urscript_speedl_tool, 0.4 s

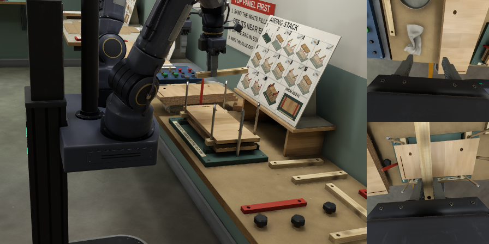R 124 369 1441, 8 100 3, 33 0 -94, 21. L 16 379 1839, 1 100 0, 32 -1 -95, 66. Base. Camera 606, 3 36 93, 100 -8 0

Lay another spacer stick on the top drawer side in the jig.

speedl(in_tool([-0.005, -0.031, 0.007, 0.01, -0.03, 0.02]), a=5) # right
rq_move(255) # right
speedl(in_tool([0.000, 0.000, 0.000, 0.00, 0.00, 0.00]), a=5) # left
rq_move(102) # left
set_base([0.000, 0.000, 0.000])
